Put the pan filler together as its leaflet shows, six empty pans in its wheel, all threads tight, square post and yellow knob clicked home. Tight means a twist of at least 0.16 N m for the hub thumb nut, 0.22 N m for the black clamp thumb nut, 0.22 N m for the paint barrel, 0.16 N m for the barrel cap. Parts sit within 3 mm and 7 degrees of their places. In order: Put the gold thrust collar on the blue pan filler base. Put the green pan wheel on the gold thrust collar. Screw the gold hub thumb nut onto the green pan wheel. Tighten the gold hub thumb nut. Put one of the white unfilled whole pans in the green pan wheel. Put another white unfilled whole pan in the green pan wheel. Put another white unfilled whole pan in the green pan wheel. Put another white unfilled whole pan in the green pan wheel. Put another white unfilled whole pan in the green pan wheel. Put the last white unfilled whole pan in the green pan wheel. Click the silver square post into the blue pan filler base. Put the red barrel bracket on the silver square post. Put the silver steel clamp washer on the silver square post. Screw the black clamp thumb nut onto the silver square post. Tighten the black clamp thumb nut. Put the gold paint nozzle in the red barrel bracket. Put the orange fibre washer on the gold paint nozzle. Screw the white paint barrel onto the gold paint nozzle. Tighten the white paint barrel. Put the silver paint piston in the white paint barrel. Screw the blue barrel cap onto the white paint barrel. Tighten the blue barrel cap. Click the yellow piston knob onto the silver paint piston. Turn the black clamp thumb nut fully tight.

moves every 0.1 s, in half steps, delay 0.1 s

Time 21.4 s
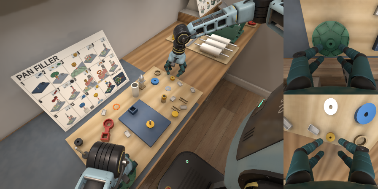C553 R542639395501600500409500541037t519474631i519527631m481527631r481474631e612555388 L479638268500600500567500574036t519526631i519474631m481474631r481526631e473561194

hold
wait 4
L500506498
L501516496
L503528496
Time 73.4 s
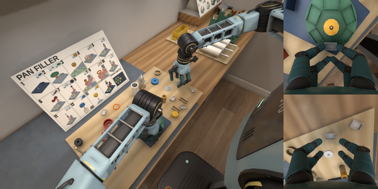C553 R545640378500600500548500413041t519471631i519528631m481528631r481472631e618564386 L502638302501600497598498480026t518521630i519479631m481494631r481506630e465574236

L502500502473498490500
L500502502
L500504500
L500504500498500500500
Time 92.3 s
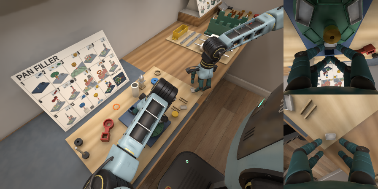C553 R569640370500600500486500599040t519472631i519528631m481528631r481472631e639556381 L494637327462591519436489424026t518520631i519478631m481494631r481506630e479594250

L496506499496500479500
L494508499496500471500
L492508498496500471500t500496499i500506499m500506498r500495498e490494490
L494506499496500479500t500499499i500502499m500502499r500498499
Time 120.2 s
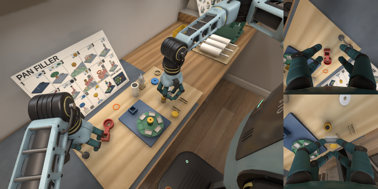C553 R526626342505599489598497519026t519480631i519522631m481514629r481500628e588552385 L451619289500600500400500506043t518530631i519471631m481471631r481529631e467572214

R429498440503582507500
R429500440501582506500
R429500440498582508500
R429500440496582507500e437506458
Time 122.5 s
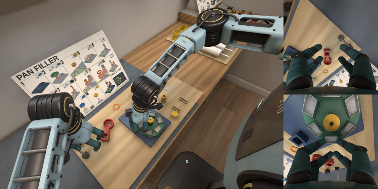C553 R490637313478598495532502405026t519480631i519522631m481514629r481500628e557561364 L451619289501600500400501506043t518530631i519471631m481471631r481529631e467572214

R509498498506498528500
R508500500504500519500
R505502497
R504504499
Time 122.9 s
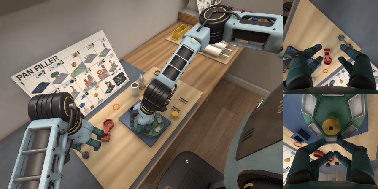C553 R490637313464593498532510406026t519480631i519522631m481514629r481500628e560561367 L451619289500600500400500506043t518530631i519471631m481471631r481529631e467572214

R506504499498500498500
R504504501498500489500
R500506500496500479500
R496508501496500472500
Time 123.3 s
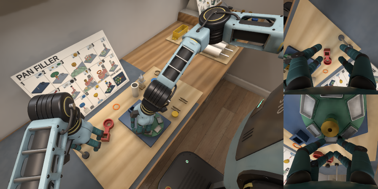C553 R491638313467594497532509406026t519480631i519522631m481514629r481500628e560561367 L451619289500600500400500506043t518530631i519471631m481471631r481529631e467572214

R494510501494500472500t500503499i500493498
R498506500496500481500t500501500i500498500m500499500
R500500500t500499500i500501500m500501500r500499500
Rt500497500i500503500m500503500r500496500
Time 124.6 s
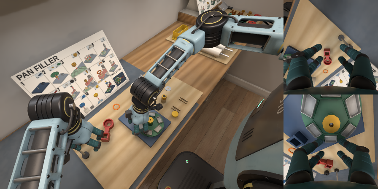C553 R490638313482598495533501406037t519474631i519527631m481526631r481474631e557562363 L451619289500600500400500506043t518530631i519471631m481471631r481529631e467572214

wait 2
R502476500502484500500t500502500i500498500m500497500r500502500
R503452505506466499500t500505499i500492499m500491498r500507499
R503434515512438501500t500501500i500498500m500497500r500502500
R505430526516418501500t500504500i500493499m500493499r500507499
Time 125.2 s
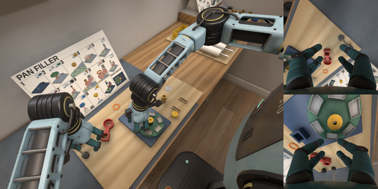C553 R490635313482598494540502409033t519476631i519524631m481524631r481476630e557560363 L451619289501600500400501506043t518530631i519471631m481471631r481529631e467572214

R506434540516404499500t500499501i500502501m500503501r500498501
R510442551516398499500
R509454563516396499500
R510462570516396499500
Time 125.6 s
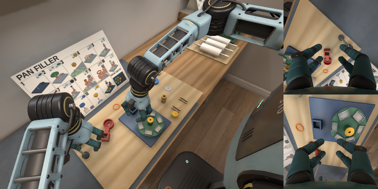C553 R491622321485599495586510449031t519476631i519523631m481523631r481477631e559554367 L451619289501600500400501506043t518530631i519471631m481471631r481529631e467572214

R511470574516396499500e526478524
R511476576516396499500e524480521
R512482578515396499500
R512486578513396499500
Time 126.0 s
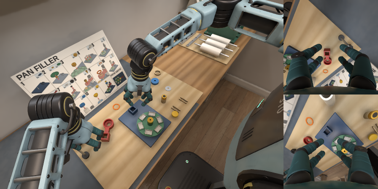C553 R492617334489599496599512510032t519476631i519524631m481524631r481476631e564549372 L451619289501600500400501506043t518530631i519471631m481471631r481529631e467572214

R512488578513394499500
R512492578513394499500
R512494578511394498500
R512496580511396498500
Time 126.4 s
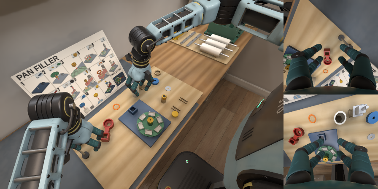C553 R494616347492600497573508568032t519476631i519524631m481524631r481476631e569549375 L451619289500600500400500506043t518530631i519471631m481471631r481529631e467572214

R510498578509396498500
R512500580509396498500
R512500578509394498500
R512498578507394497500
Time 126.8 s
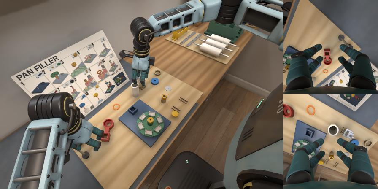C553 R496616361495600498519503598032t519476631i519524631m481524631r481476631e573550378 L451619289500600500400500506043t518530631i519471631m481471631r481529631e467572214

R512500578507394495500
R513504576505396495500
R511516566505396497500
R510524551503400496500
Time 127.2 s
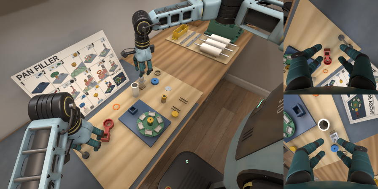C553 R498616375498600499456500590032t519476631i519524631m481524631r481476631e575551379 L451619289500600500400500506043t518530631i519471631m481471631r481529631e467572214

R506520530503430496500
R503510513502464498500
hold
hold
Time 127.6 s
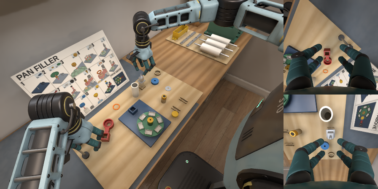C553 R499619380500600500426500567032t519476631i519524631m481524631r481476631e575553379 L451619289500600500400500506043t518530631i519471631m481471631r481529631e467572214

hold
hold
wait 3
R502508500500498500500
R502520500500496500500
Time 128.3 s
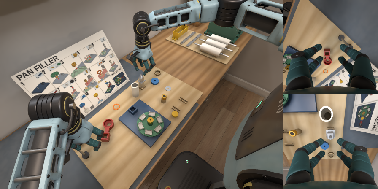C553 R499619380500600500426500567032t519476631i519524631m481524631r481476631e575553379 L451619289500600500400500506043t518530631i519471631m481471631r481529631e467572214

R502534500
R502544498
R502550498
R502550498
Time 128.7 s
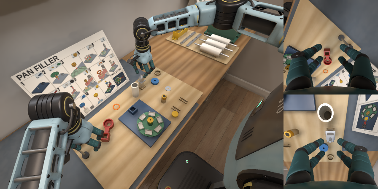C553 R498625380500600500424500565032t519476631i519524631m481524631r481476631e574555378 L451619289500600500400500506043t518530631i519471631m481471631r481529631e467572214

R502538498
R502526498t500506500i500494500m500495500r500505500
R504512501
Rt500506500i500494500m500495500r500505500
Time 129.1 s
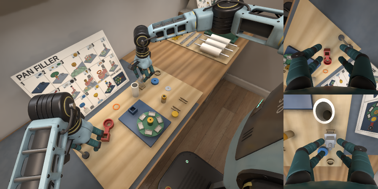C553 R498632380500600500424500565027t519479631i519521631m481522631r481478631e573559377 L451619289500600500400500506043t518530631i519471631m481471631r481529631e467572214

Rt500506500i500494500m500495500r500505500
Rt500506500i500494500m500495500r500505500
Rt500501500i500499500m500495500r500505500
Rm500495500r500505500
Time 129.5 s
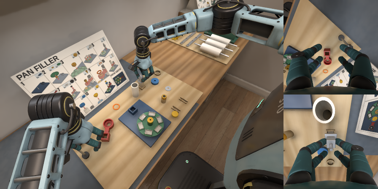C553 R498632380500600500424500565017t519484632i519517632m481516631r481484631e573559377 L451619289500600500400500506043t518530631i519471631m481471631r481529631e467572214

Rm500495500r500505500
Rm500495500r500505500
Rm500495500r500505500
Rm500495500r500505500
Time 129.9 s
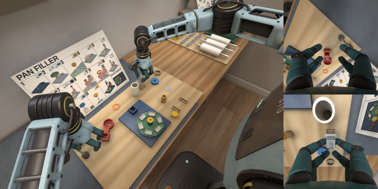C553 R498632380500600500424500565018t519483632i519517632m481510631r481490631e573559377 L451619289500600500400500506043t518530631i519471631m481471631r481529631e467572214

Rm500495500r500505500
Rt500507498i500490497m500493497r500507497
Rt500516493i500476489m500480488r500520488
Rt500524488i500465480m500470478r500530478
Rt500525487i500463477m500469476r500531476
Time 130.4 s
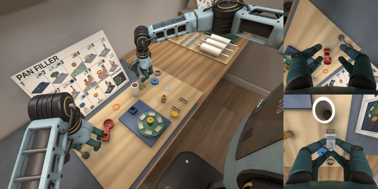C553 R498632380500600500424500565015t519485631i519516631m481506631r481494631e573559377 L451619289500600500400500506043t518530631i519471631m481471631r481529631e467572214

Rm500469476r500531476
Rm500469477r500531477
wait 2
R502492498
R502482498
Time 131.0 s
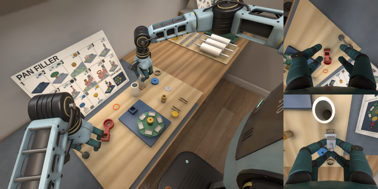C553 R498633380500600500424500565013t519486630i519516631m481505630r481495630e573559377 L451619289500600500400500506043t518530631i519471631m481471631r481529631e467572214

R502460498
R502436498e499468504
R500408490e501452504
R497390477
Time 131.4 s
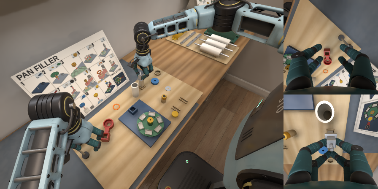C553 R498627380500600500424500566013t519486630i519516631m481505630r481495630e574556378 L451619289501600500400501506043t518530631i519471631m481471631r481529631e467572214

R491394447
R484412419
R478446391500502500500
R473474376
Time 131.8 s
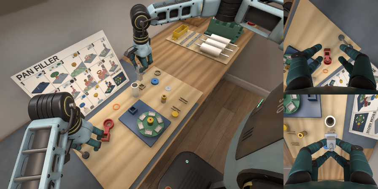C553 R497610373500600500424500565013t519486630i519516631m481505630r481495630e573548378 L451619289500600500400500506043t518530631i519471631m481471631r481529631e467572214

R473492368
R472504369i500463476
R478534389
R483564415
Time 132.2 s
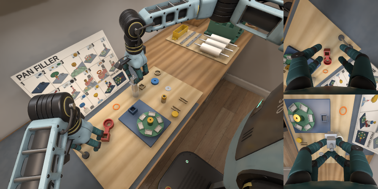C553 R491607351500600501425499566013t519486630i519516631m481505630r481495630e565546372 L451619289500600500400500506043t518530631i519471631m481471631r481529631e467572214

R493578447
R497570475
R502546492
hold
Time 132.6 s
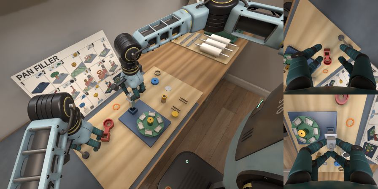C553 R488618339500600501425500566013t519486630i519515631m481505630r481495630e559551367 L451619289500600500400500506043t518530631i519471631m481471631r481529631e467572214

R504504501
hold
hold
hold
hold
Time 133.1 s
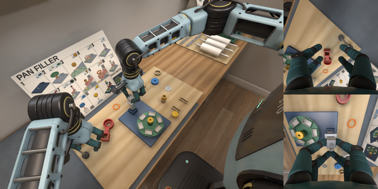C553 R488621339500600500425500566013t519486630i519515631m481505630r481495630e559553366 L451619289500600500400500506043t518530631i519471631m481471631r481529631e467572214

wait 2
R504500499504500503500
R505502497505500505500
R505504497505500505500
R504506499
